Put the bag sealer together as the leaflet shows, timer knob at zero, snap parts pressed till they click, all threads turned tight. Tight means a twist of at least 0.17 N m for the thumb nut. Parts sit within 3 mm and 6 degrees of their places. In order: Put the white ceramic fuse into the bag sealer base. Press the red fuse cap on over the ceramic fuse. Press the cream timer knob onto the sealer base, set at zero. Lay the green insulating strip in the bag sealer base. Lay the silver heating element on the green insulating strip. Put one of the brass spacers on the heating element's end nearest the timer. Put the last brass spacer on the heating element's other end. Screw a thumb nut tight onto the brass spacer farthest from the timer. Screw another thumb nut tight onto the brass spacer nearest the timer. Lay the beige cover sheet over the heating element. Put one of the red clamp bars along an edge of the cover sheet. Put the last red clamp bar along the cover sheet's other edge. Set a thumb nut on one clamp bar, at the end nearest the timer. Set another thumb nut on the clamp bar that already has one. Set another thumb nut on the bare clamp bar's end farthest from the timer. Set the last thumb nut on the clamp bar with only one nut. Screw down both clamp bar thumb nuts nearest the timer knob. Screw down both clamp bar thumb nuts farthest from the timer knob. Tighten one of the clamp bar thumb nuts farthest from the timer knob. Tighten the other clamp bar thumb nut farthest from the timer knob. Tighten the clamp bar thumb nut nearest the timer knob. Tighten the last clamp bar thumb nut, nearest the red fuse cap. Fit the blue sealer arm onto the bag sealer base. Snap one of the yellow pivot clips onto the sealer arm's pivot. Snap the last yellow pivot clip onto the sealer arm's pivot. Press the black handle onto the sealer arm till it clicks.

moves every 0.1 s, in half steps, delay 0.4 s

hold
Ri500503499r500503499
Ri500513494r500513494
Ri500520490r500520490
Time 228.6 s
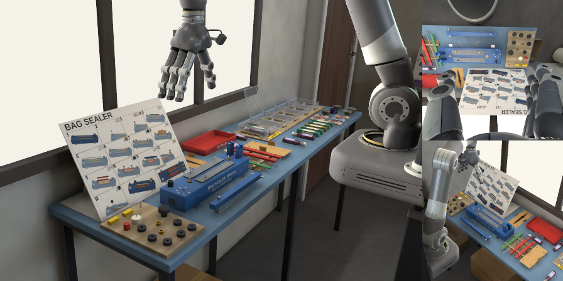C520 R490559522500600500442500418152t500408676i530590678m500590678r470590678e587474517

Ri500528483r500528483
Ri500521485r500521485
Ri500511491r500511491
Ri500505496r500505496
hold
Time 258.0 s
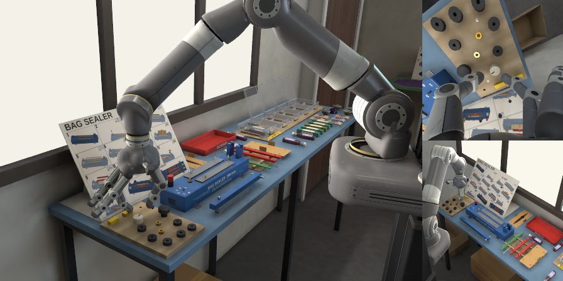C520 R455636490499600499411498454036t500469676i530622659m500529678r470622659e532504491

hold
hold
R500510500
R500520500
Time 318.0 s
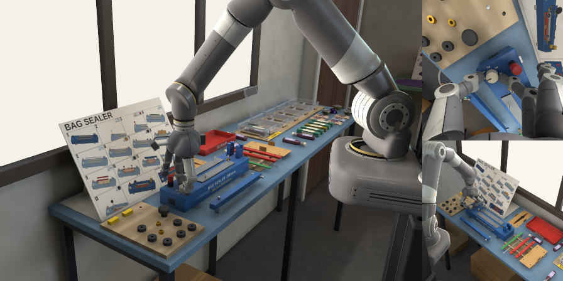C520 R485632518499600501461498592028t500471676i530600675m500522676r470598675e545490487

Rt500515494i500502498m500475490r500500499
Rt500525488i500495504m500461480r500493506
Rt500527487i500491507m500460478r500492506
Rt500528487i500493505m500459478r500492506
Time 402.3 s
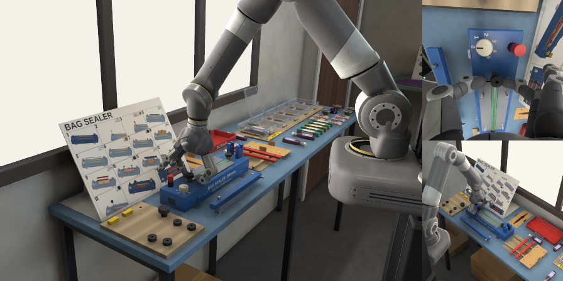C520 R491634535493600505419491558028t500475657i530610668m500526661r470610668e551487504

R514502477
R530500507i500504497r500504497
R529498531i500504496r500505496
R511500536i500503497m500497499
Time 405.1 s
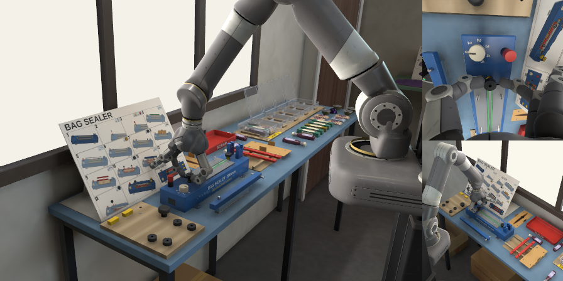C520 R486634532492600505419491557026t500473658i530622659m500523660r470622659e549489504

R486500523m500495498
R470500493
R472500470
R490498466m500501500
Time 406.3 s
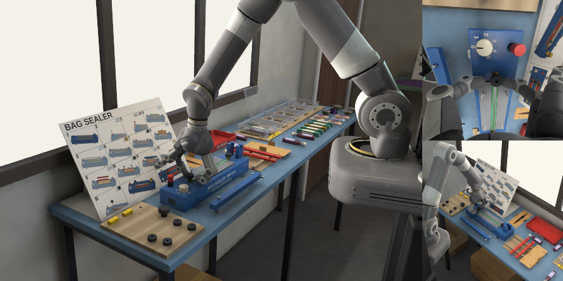C520 R491634535493600505419491558029t500474658i530622659m500527661r470622659e551487504

R514500477m500501500
R532500506
R529500531
R511502536m500496499
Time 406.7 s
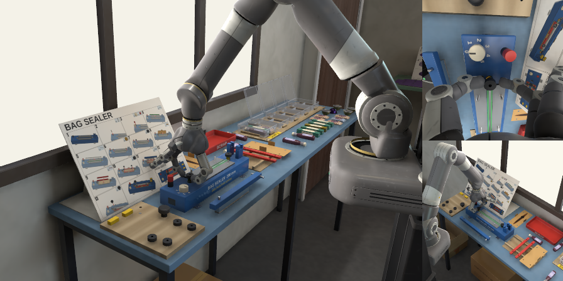C520 R486634532492600505419491557026t500473658i530622659m500522660r470622659e549489504

R484500524m500494498
R468498494m500497499
R472500468m500499500
R490500466m500501500
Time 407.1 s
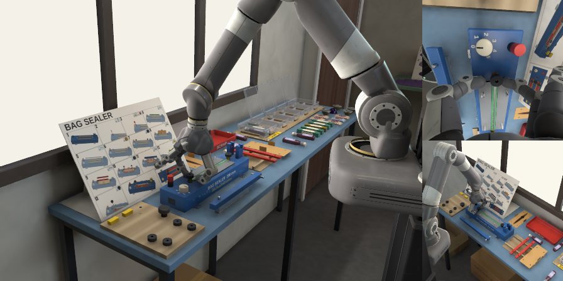C520 R491635535493600505419491558027t500474658i530622659m500525660r470622659e551488505

R514502477t500503499
R532500506
R531498530t500501500
R511500536m500496499
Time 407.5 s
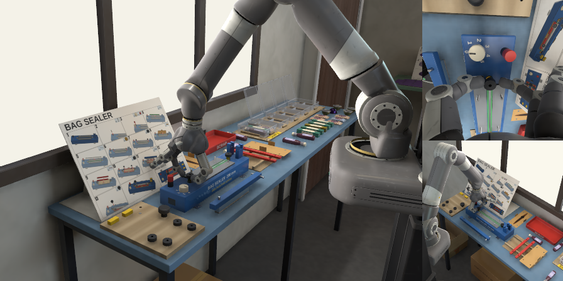C520 R486634532492600505419491557026t500473658i530622659m500522660r470622659e549489504

R484500524m500494498
R468500494
R471500469m500499500
R490498466t500501500
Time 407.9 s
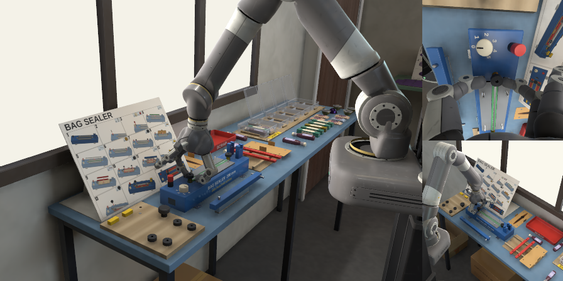C520 R491634535493600505419491558028t500475658i530622659m500527661r470622659e551487504

R514502477t500502499m500501500
R532502506
R532498527
R523500526
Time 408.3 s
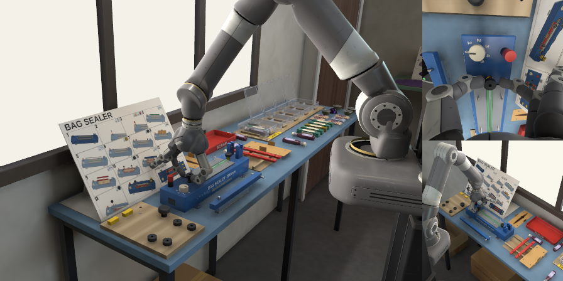C520 R486634532492600505419491557026t500473658i530622659m500522660r470622659e549489504

R512500511m500494498
Rm500494498
Rm500494498
R500500500m500494498
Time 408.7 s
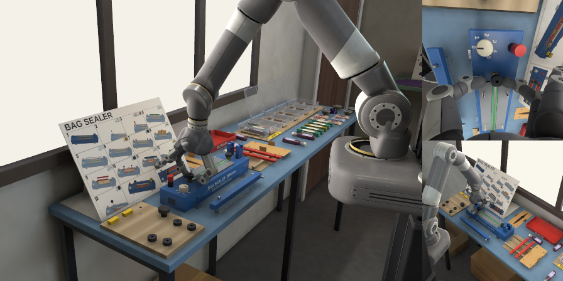C520 R491634534492600505419491557030t500475658i530622659m500528661r470622659e551487504

R488500507m500494498
R476500511m500494498
R468500494
R472500470m500501500
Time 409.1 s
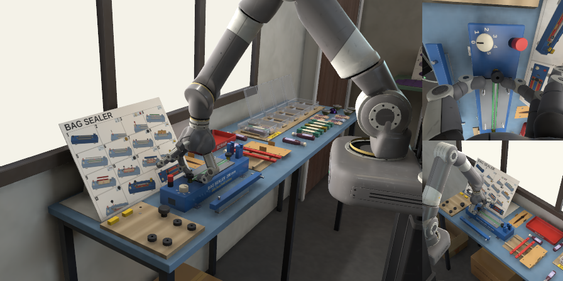C520 R492634535492600505419491558027t500475657i530622659m500525661r470622659e551487505

R490498466m500503501
R514500477
R532500506t500501500
R528498530
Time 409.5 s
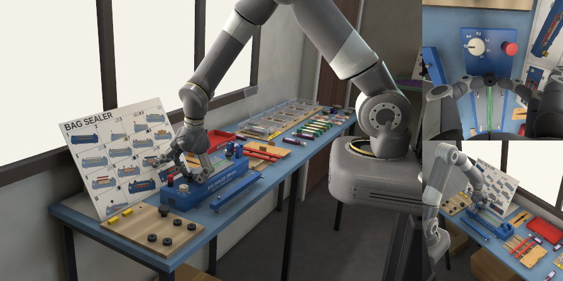C520 R487634535493600505419491558023t500473658i530622659m500520659r470622659e549489505

R511502536
R487502525m500495498
R471500495
R471500469
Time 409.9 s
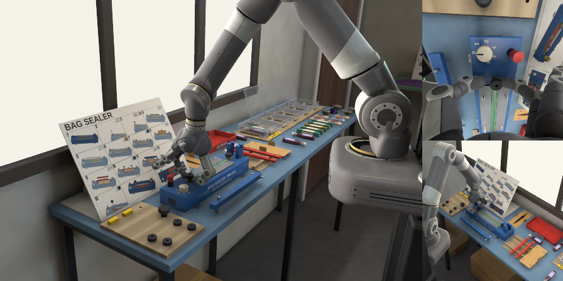C520 R490634533492600506419491557029t500475658i530622659m500527662r470622659e551487504

R489498464
R514500477
R530500507
R529498531
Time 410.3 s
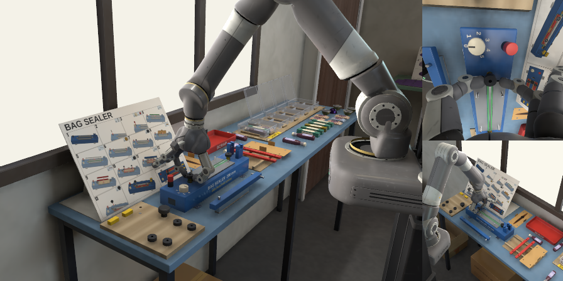C520 R487634533493600505419491558027t500473658i530622659m500523660r470622659e549489504

R511500536m500497499
R486500523m500495499
R470500493
R472500470m500499500
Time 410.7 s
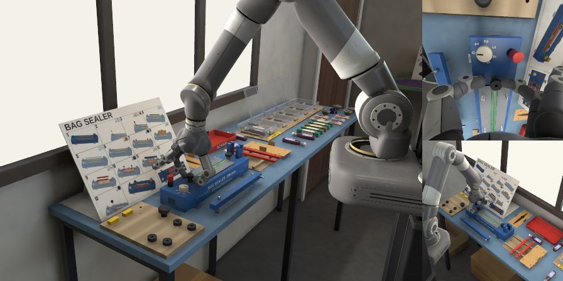C520 R490634533492600506419491557029t500474658i530622659m500527661r470622659e551487504

R490500466
R516502476m500501500
R532500506
R529498531
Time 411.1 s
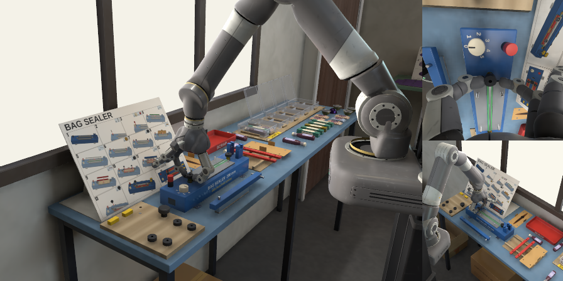C520 R487634533493600505419491558026t500473659i530622659m500522660r470622659e549489504

R509500537m500496498
R484500524m500494498
R470500493m500497499
R474500469m500499500
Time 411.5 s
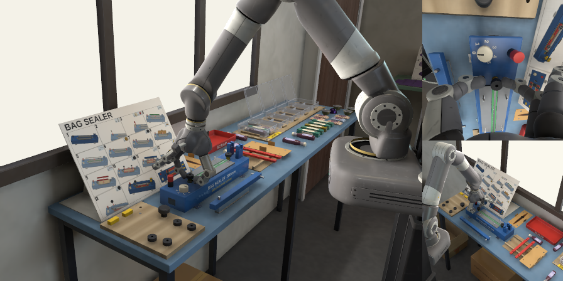C520 R491634533492600506419491557030t500474658i530622659m500528662r470622659e551487504

R490498466
R514500477
R530500507
R529500531
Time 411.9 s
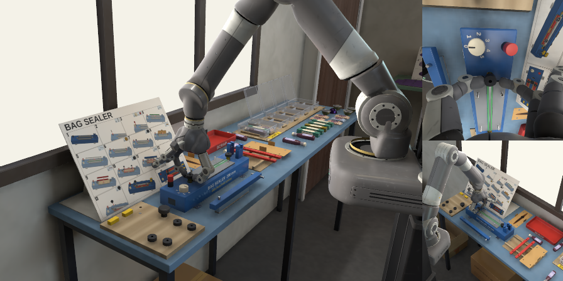C520 R487634534493600505419491558026t500473658i530622659m500523660r470622659e549489505

R511502536
R486500523m500495498
R470498493
R472500470
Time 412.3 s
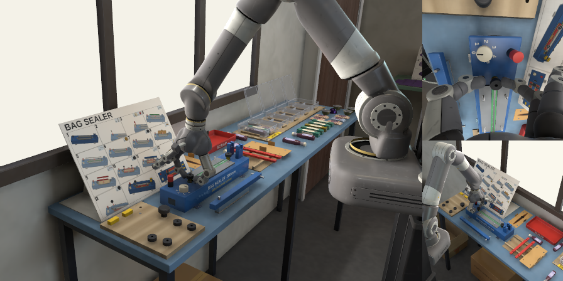C520 R490634532492600506419490557029t500474658i530622659m500527662r470622659e550488503

R490500466m500501500
R516500476t500503499m500501500
R530500507
R529498531t500501500
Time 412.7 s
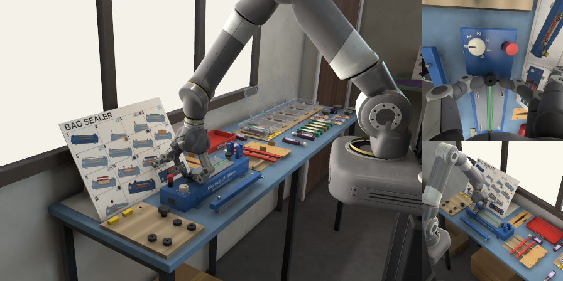C520 R487634534493600505419491558027t500473659i530622659m500523660r470622659e549489505

R509502537m500496499
R487500525m500494498
R470500493
R472500470m500499500
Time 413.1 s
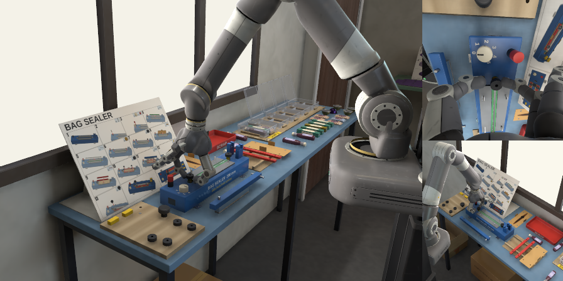C520 R490634533492600506418491557030t500475658i530622659m500528661r470622659e551487504

R487498475t500501499
R506500491m500501500
R516502506
R511500510500496500500
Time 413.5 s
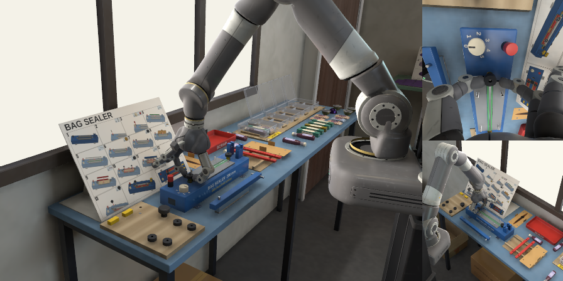C520 R487634533493600505419491558026t500473659i530622659m500522660r470622659e549489504

R503498505500474500500
R501500502500450500500
R501500502500438500500
R501500502500442500500t500504500i500502498m500496500r500503497
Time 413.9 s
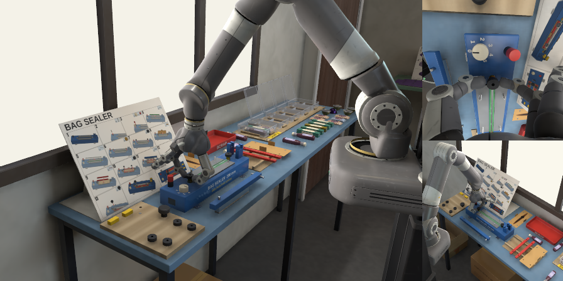C520 R488635533492600505418491557025t500474658i530622659m500523660r470622659e549488504

R500498500500464500500t500505500m500495500
hold
Rt500499500m500499499r500503497
Rt500505497i500501499m500488494r500501499
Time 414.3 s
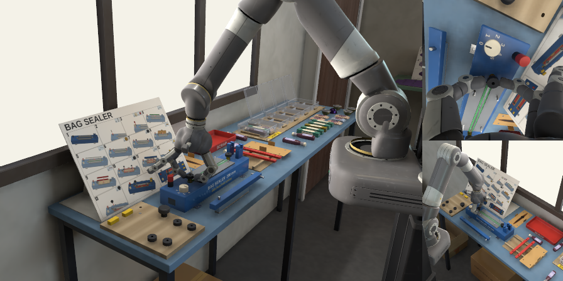C520 R488635533491600503403491523025t500475658i530622659m500523660r470622659e552488509

Rt500513492i500498502m500477486r500498502
Rt500518489i500494505m500471481r500494505
Ri500492506m500472482r500492506
R502498499t500517491i500492506m500471483r500492506
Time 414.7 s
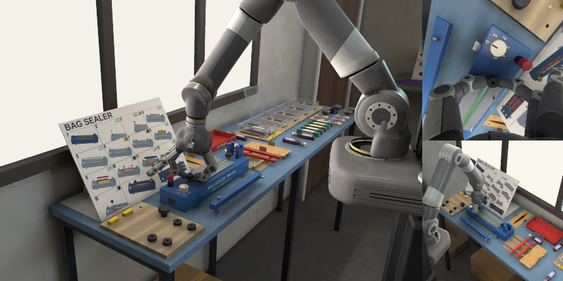C520 R488634534491600502401491513022t500477658i530621660m500522660r470621660e553488512

Ri500494505r500494504
R502498499500506500500i500494504r500494504
R502498499500542500500i500496503r500494504
R502498499500582500500i500498501m500471482r500494504
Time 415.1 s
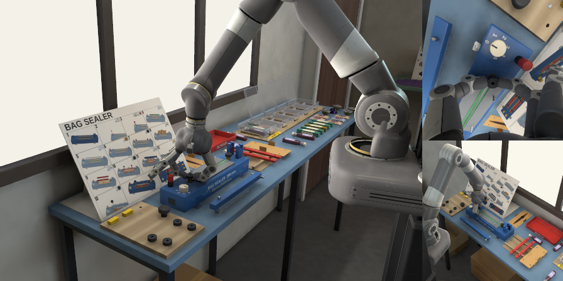C520 R488635534491600502401491513017t500479656i530613667m500519659r470613667e552488512

R501498497500600500500
R501498497500604500500
R501498497500604500500
R501498497500596500500t500513493i500503498m500477487
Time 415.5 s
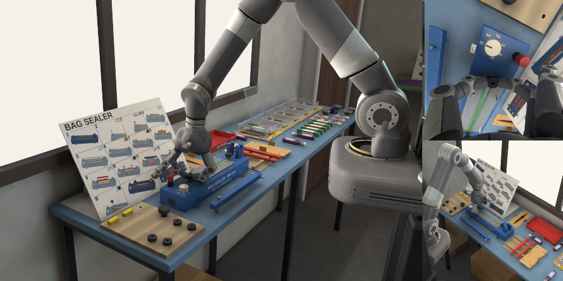C520 R488635534492600503407491535016t500479657i530606672m500519659r470607671e552488510

R502498499502560499500t500504498i500502499m500491497
R502498499503522501500t500499500i500501499m500500501
Rt500498500m500501500
R502500499500494500500t500497500m500502499
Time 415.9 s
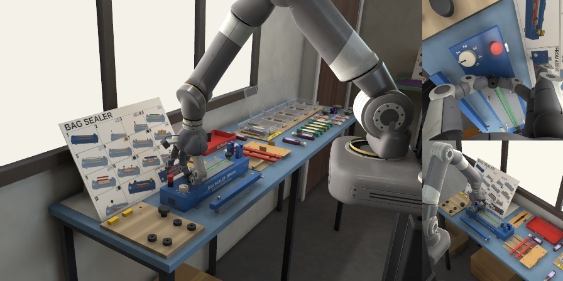C520 R488635533496600507457492590016t500480657i530603673m500519659r470604673e547490498

R503502501500458500500i500498502
R501502502500420500500t500498500i500500501r500503498
R501500502500402500500t500499500
R501498502500406500500i500503498
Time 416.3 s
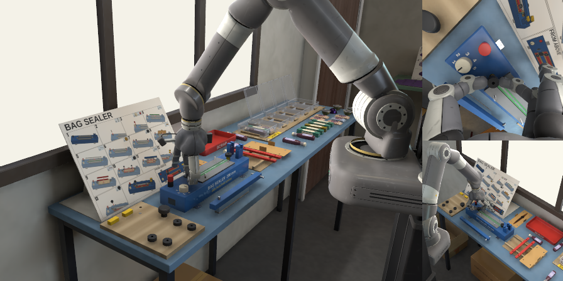C520 R488634533497600509473491596021t500478657i530603673m500522661r470604673e545491493

R500498500500442500500i500503498m500499499
hold
R500500500498498501500
hold
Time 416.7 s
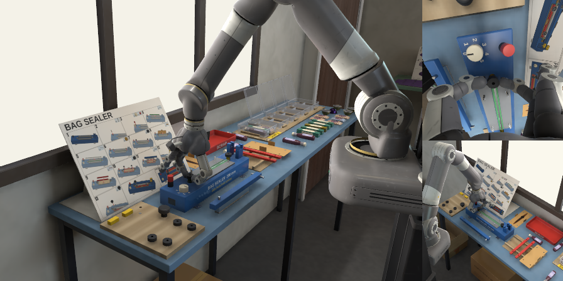C520 R489635533493600506423491564024t500476657i530603673m500523660r470606671e548489501

hold
R500500500500458500500
R500500500500422500500t500503501i500519486m500501501r500518486
R502498503500444500500t500504501i500521484
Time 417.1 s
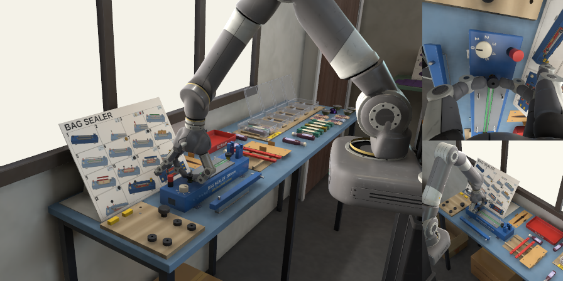C520 R488634533492600504414491549023t500476657i530604673m500523659r470607671e550488506

R501498502500480500500t500504501
Rt500502499i500507494m500494498r500505496
Rt500508495i500499501m500482491r500496503
Rt500515490i500494505m500473484r500493506
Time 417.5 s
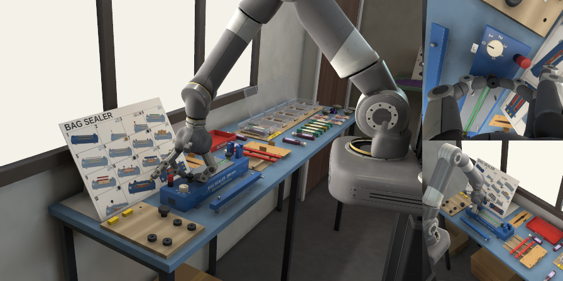C520 R489634534491600501402491517023t500477657i530612667m500523660r470615665e552488511

R499500498t500517489i500490508m500472482r500493506
Rt500518490i500491507m500472483r500492506
Ri500492506r500492506
Ri500492505r500492506
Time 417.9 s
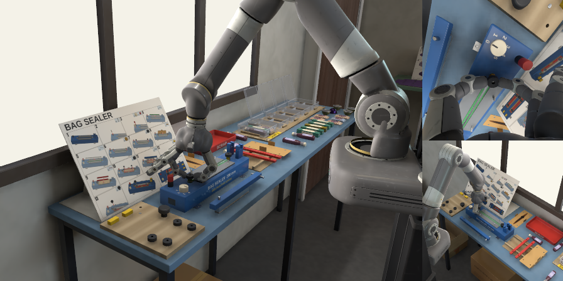C520 R489635534491600501401491513018t500479657i530621660m500520659r470620661e553488512

R500498500500506500500i500492505r500492505
R499498498500542500500i500493504
R499498498500582500500i500493504r500497502
R499498498500600500500i500494503m500473484r500495503
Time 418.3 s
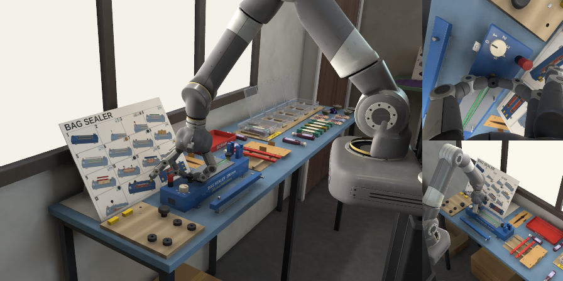C520 R489635534491600501401491514017t500480657i530612667m500520659r470612667e553488512

R500498500500602500500i500494503
R500500500502602499500i500495502r500498501
R500500500502594499500i500496502r500499500
R500498500500558500500i500496502r500499500
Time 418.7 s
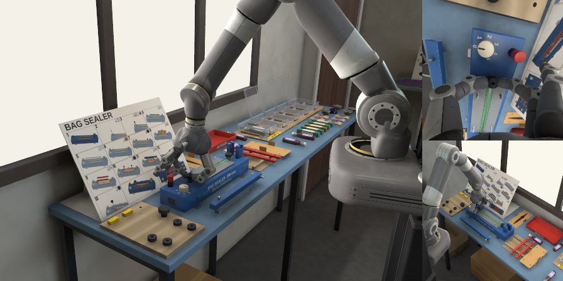C520 R488635533492600504416491553016t500480657i530603673m500520659r470606671e551488507

R500498500501522502500
Rm500472483r500496502
R503500501
Rt500513493m500478488
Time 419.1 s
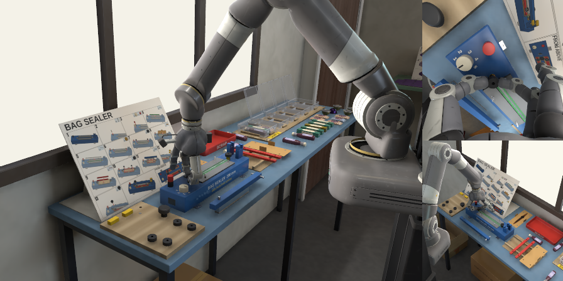C520 R488635533498600508470492595017t500480657i530597675m500520659r470602674e545490495

Rt500504498m500492497r500501499
Rt500499500m500500501r500503499
Rt500498500m500501500
R503500501t500497500m500502500
R501492502t500497500m500502499
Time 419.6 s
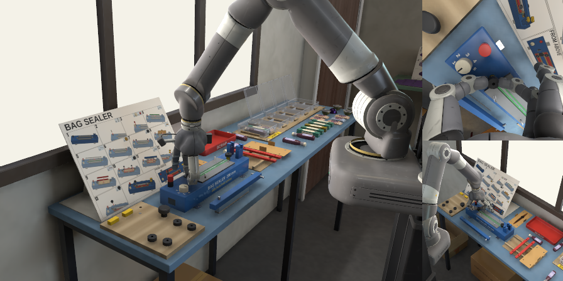C520 R488634533497600509474491596017t500480657i530595677m500520659r470598675e545491493

R500482500
R500466500t500498500m500501499
R500456500i500510495r500507495
R500462500t500498500i500517491r500515490
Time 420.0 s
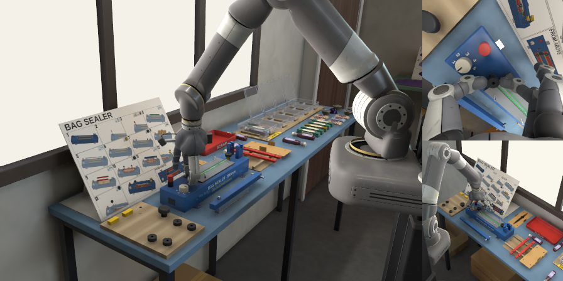C520 R488634533497600509474491596022t500477657i530595677m500523661r470601674e545491493

R500476500t500498501i500522486r500517488
R500490500i500518487m500500501r500514489
Rr500510492
Ri500508494
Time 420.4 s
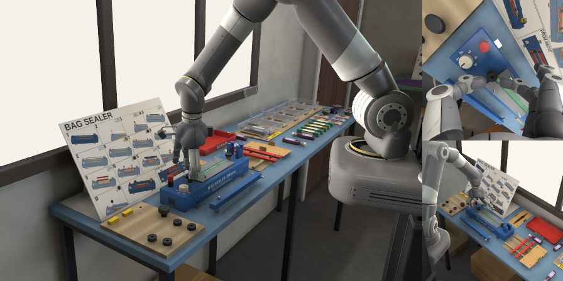C520 R488628533497600509474491596026t500475657i530597676m500524660r470602673e549487492

Rr500504497
hold
Rt500492508i500496503m500508507r500496503
Rt500475518i500485511m500528517r500485511
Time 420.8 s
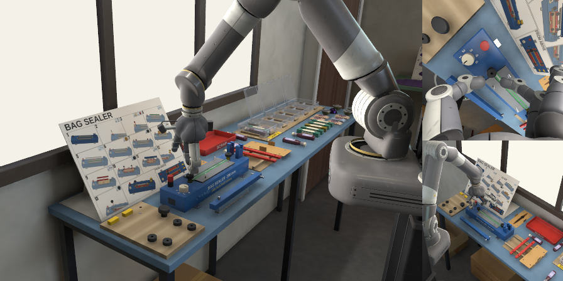C520 R489624533497600509474491596028t500474658i530620661m500525660r470620660e551486492

Rt500452520i500476516m500551518r500475517
Rt500447511i500473516m500555509r500472516
Ri500480510
Rt500478497i500489505
Rt500488497m500506499
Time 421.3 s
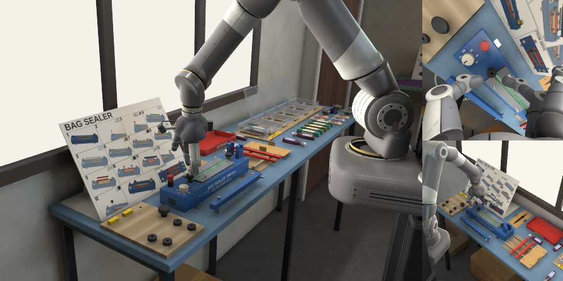C520 R489624533497600509474491596046t500465666i530618662m500534669r470619662e551486492

hold
R500498500t500502499i500495501m500496500r500494501
R502486503500498500500t500511500i500487500m500488500r500487501
R509474514499492498500t500511500r500488500
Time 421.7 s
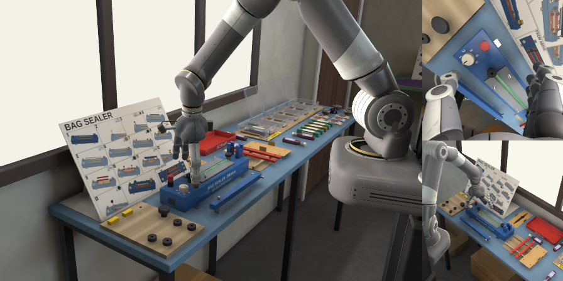C520 R489624533497600509474491596151t500414678i530592677m500588679r470592677e550486492

R526476538499476498500t500510499i500490499m500490499r500490499
R545484564500462500500t500508499i500489499m500489499r500490499
R562488586497448499500t500506500i500488500m500489500r500489500
R570486600497440499500t500506500i500488500m500488500r500488500
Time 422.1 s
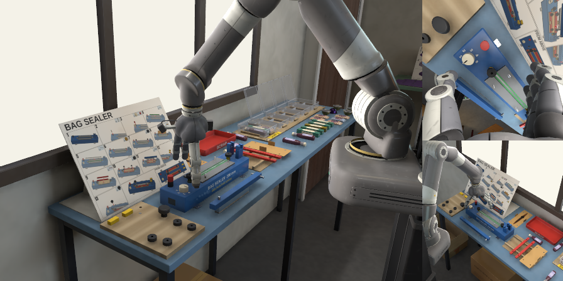C520 R489623534497600509474491596148t500413677i530585679m500584679r470584679e551485492

R572488603499438498500t500507499i500487500m500488500r500487500
R571486602499438498500t500508499i500495500m500489500r500489500
R571488602499436498500t500508499i500494500m500495500r500495500
R573488608499434498500t500509500i500496500m500496500r500497500
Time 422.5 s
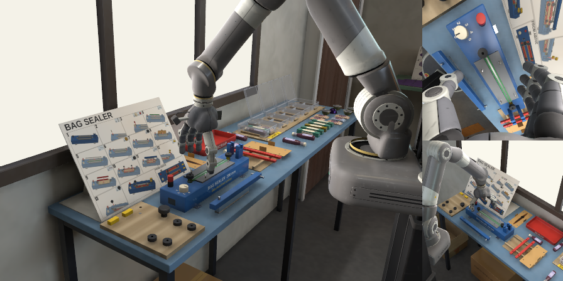C520 R498619546496600507448492585123t500424676i530569678m500570678r470570678e559481501

R575490607499436498500t500510500
R574496605499436498500t500505501i500496500m500495500r500495500
R574506605501434497500t500501500i500499500m500499500r500499500
R572514606501434497500t500502500i500498500m500498500r500498500
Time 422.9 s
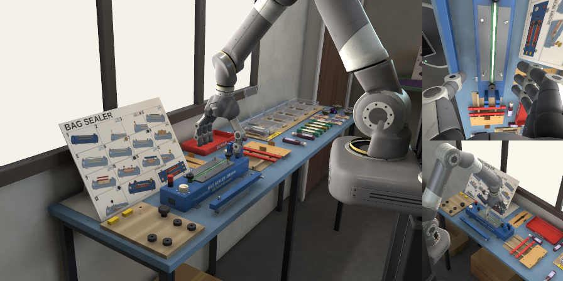C520 R515616572494600503411493545101t500433676i530558678m500558678r470557678e571480519

R573520605502436499500t500515499i500493500m500494500r500494500
R574522605502436499500t500503500i500501500m500501500r500501500
R572522603502436499500
R572522603502436499500
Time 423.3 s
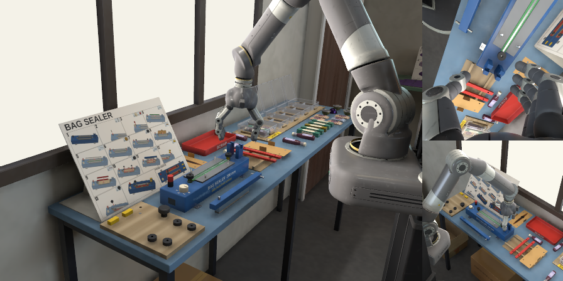C520 R532616595495600500400495497092t500439676i530555678m500554678r470554678e578484535

R571520602502436499500
R569522598502440499500
R554536577502452499500
R536550553503468501500
